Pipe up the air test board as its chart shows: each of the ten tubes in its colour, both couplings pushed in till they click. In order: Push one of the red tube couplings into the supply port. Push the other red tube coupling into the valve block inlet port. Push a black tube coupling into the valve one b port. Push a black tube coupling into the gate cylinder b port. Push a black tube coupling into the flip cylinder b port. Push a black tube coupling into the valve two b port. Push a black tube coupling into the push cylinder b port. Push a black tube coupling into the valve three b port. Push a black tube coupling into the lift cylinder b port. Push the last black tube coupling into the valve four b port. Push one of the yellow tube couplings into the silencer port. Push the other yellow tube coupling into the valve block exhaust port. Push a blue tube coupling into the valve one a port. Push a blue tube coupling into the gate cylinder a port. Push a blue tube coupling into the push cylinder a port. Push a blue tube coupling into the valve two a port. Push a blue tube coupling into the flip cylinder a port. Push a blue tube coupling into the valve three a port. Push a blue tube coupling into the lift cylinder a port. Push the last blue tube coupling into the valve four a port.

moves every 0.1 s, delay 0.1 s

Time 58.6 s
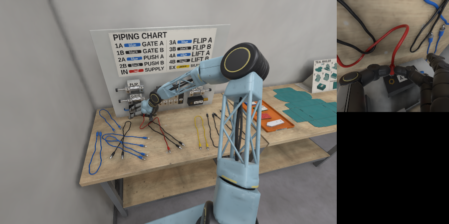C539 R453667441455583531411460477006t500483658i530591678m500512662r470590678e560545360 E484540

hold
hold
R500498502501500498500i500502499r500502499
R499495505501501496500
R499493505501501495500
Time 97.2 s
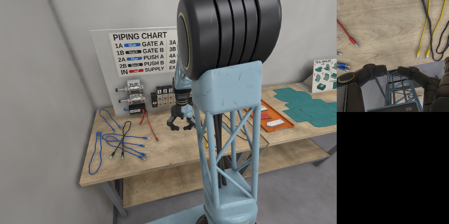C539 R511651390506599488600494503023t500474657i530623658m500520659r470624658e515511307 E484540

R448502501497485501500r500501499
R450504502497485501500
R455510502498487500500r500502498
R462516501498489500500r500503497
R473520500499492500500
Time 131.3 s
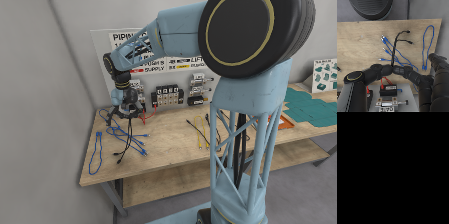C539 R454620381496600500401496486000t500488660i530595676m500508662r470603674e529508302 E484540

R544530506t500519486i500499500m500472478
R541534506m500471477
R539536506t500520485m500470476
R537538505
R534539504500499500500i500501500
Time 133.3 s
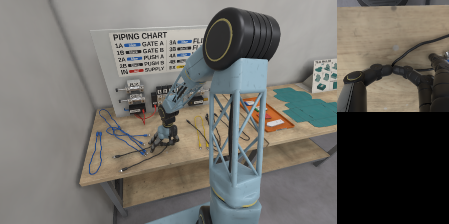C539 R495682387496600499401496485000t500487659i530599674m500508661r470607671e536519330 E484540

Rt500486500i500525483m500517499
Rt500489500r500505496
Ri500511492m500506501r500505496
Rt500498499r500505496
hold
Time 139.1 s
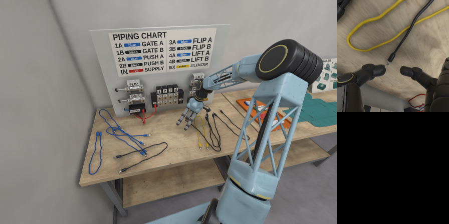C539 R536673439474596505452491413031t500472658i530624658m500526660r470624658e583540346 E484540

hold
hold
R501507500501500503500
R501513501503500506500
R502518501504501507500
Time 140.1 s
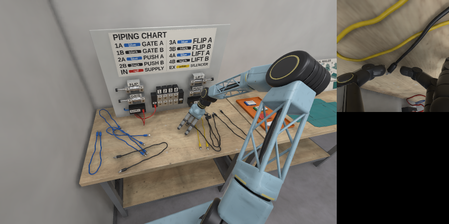C539 R536682439463592511453491412031t500472658i530624658m500526660r470624658e594547347 E484540

hold
hold
Rt500502500i500501499m500498500
R500502499t500505500m500495500
hold
Rt500504501m500495500
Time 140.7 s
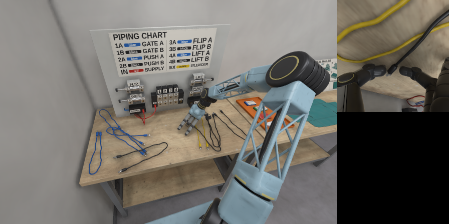C539 R536683439463592511453492412024t500475657i530623659m500523660r470624658e594547347 E484540

Rm500495500
R499501500t500502501m500495500
Rt500502501m500495500
Rt500503500m500495500
Rt500503500m500495500
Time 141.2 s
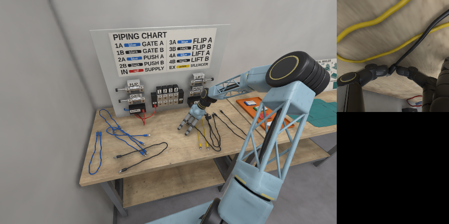C539 R536683439463592511452492412014t500478658i530623659m500516660r470624658e594547347 E484540

Rt500499500m500499500
Rt500505498i500500499m500491495r500499501
Rt500511494i500497503m500482488r500496503
Rt500516491i500493505m500476483r500492507
Ri500492506m500480487r500492507
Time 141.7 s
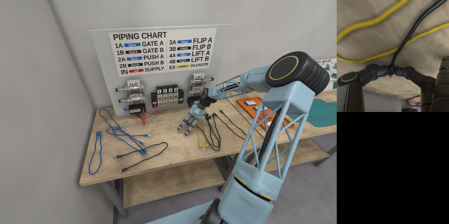C539 R536683439463592511453491412007t500480657i530619662m500511658r470620661e594547347 E484540

R500502500t500517491i500492506m500477486r500492506
R500503500i500492506r500492506
Rt500517491r500494504
R500504500i500492506m500476485
hold
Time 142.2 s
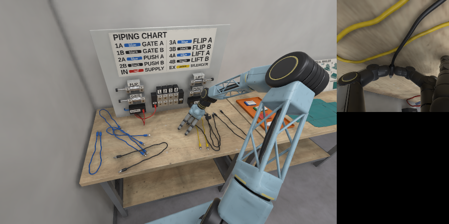C539 R536683439463592510453491412006t500482657i530616664m500512659r470606672e594548348 E484540

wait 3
R500503500
R500500500
R500494500
R499485500
R497474500500501500500
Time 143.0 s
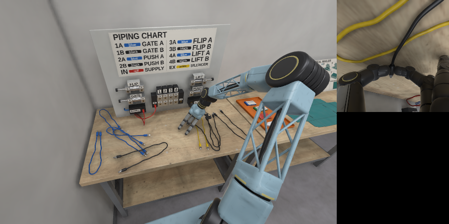C539 R536681439463592510453491413006t500482658i530611668m500512659r470604673e594546346 E484540

R493467499499503500500t500514491i500497502m500480487r500503498
R484467498497507501500t500510493i500495503m500484491r500501499
R474471497494511503500t500508495i500496502m500488494r500502499
R462477496491517504500t500510494m500485492r500504498
R454482494490521505500t500512493i500498501m500482490
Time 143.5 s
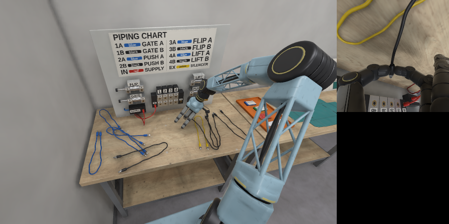C539 R527665438462592509441484421006t500482658i530605672m500512660r470602674e585536341 E484540

R449485492490522507500t500513492i500496502m500480488r500504497
R449487493490523508500t500515490m500478485e474489500
R451489494491522509500t500517489m500475483r500499500e476491500
R452490496492520509500i500497501r500496502e482494501
R461494504495517508500t500518489i500497501m500474483r500495503
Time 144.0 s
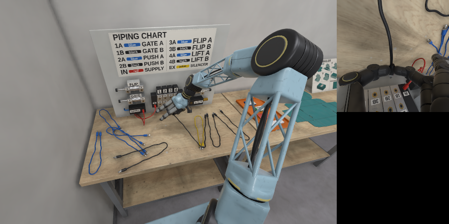C539 R499658434454588510418462456006t500482658i530601674m500511660r470606671e571531341 E484540

R470500512497512506500i500497501r500495503
R480506520498507504500i500496502r500496502
R487508525
R493508524t500517489i500497501m500475484r500498501
R496506519t500515491i500498501m500477486r500497501
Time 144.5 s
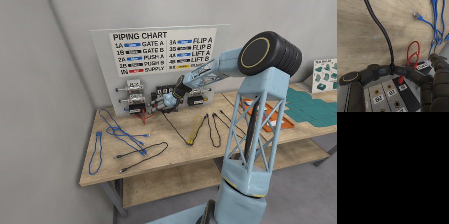C539 R486659443449585513416454472006t500482658i530595676m500512660r470599675e566537350 E484540

R498503512t500513492i500498501m500480488
R499501507t500512493m500482490r500497501
Rt500509494i500498500m500487493r500496501
Ri500499500
Ri500501499r500498501
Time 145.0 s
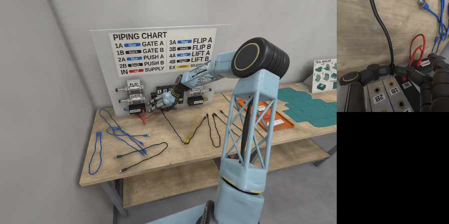C539 R485660448449585514416454472006t500482658i530592677m500511661r470594676e566539353 E484540

Rr500501500
R500499501500501500500
R499497503500502501500
R499495505500503501500
R499495507500503501500
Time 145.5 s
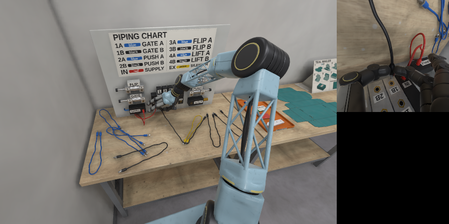C539 R485660449448584515416453473006t500482658i530594676m500511661r470595676e566539352 E484540

R498495507500503500500
R498497506500502500500
R498500504
hold
hold
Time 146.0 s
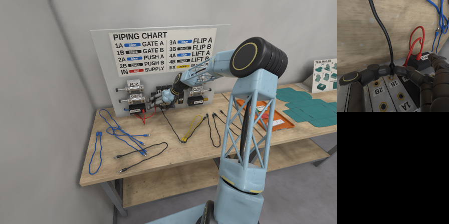C539 R484658452449584517415453476006t500482658i530594676m500512661r470595676e564539353 E484540

hold
hold
hold
hold
hold
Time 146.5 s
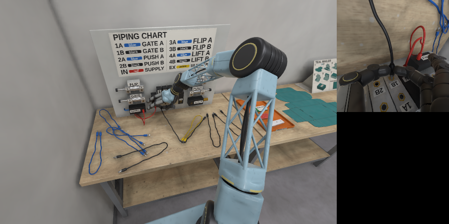C539 R484658452449584517415453476006t500482658i530594676m500512661r470595676e564539353 E484540

hold
R499500501
R499500502
R499501503
R499501503
R500499504502498500500
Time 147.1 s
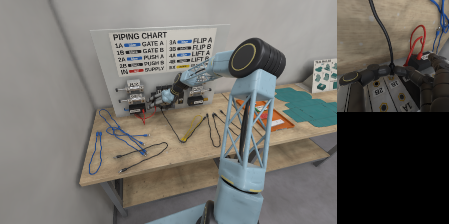C539 R484659453449584517415453476006t500482658i530594676m500512661r470595676e564540354 E484540

R501496506503496500500
R501496506t500510494i500501500m500485491
R499498506t500512493m500483489
Rt500513492m500480487
Rt500515491m500478485
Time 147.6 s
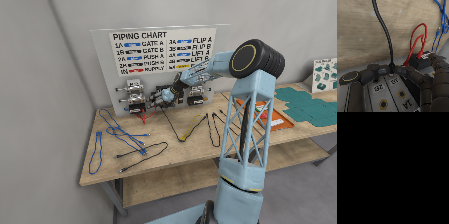C539 R484658455448584517416453472006t500482658i530595676m500512661r470595676e565541355 E484540

R500499502500500500500t500517490m500475483
Rt500518489m500473481
hold
Rt500518488
hold
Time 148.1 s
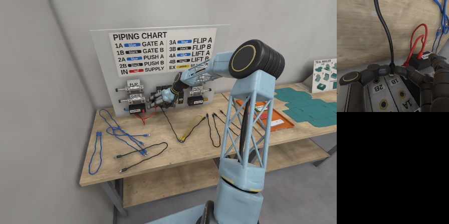C539 R484658455448584517416454472006t500482658i530595676m500512661r470595676e565541355 E484540

R499498503t500514491m500479486
R500498503498499500500t500505497m500492496
R500499502497498499500t500499500m500500501
R500501498500500500500m500501500
R499503493503504502500
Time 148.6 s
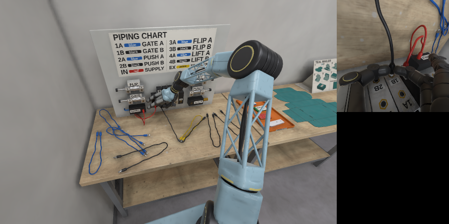C539 R484658455448584515416454471007t500482658i530595676m500512662r470595676e565541355 E484540

R499505490505505502500
R499505490505504502500t500498500m500502500
R498503493503502501500t500494500i500505497m500506499r500506497
R500501497i500516491r500517491
Rt500498500i500517491m500504499r500520489
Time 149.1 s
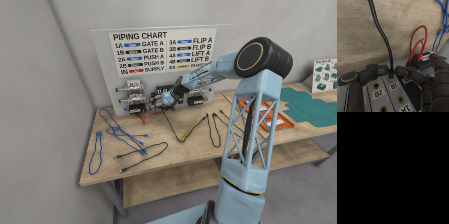C539 R484660451447582523416453473017t500477658i530600674m500518661r470601674e567538352 E484540

Rt500504500i500525483m500496500r500524483
Rt500508500m500494500
hold
Rt500505500m500494500
Rt500498499m500494499
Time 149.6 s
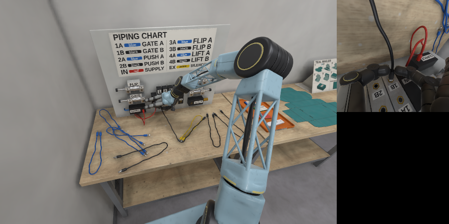C539 R484660451447582523416453473007t500483659i530624657m500513661r470620661e567538352 E484540

Rt500501498m500496497
Rt500507495i500495505m500488492r500502498
Rt500514492i500493506m500482487r500498501
Rt500516491i500493506m500477485r500495504
Rt500516491i500490508m500477485r500494504
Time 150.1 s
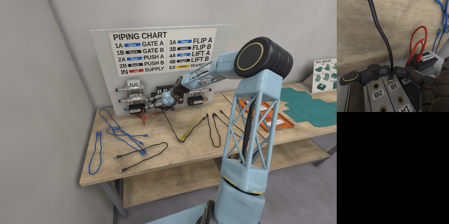C539 R484660451447582523416453473003t500484657i530617664m500510659r470614666e567538352 E484540

Ri500493505r500496503
Rt500516491i500495503m500476484r500497502
Rt500517490m500475483
Ri500501499
Ri500503498m500474482r500501499
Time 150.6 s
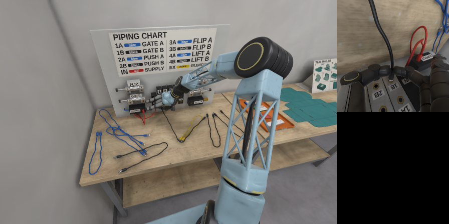C539 R484660451447582523416453473002t500484657i530604673m500510659r470606672e567538352 E484540

hold
R499499501
R499498502
R499497503
R499497504
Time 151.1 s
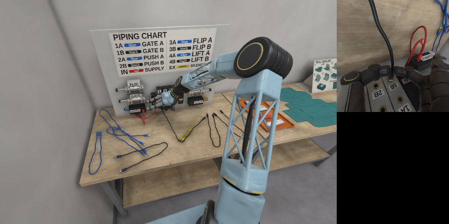C539 R484659452447582523416453473002t500484657i530604673m500510659r470603674e567538352 E484540

R499497506
R499498507
R499499508
R498499509
R498499508
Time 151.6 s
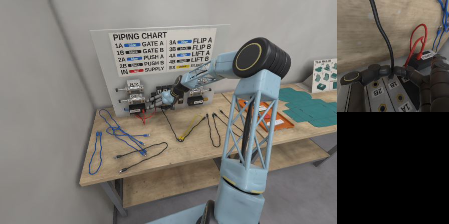C539 R483659453447582522416453474002t500484657i530604673m500510659r470603674e566539353 E484540

R499498507
hold
hold
Rt500515491i500505496m500476484
R499499505t500510495m500485491r500508495
R499499504t500500499i500513491m500501498r500516489
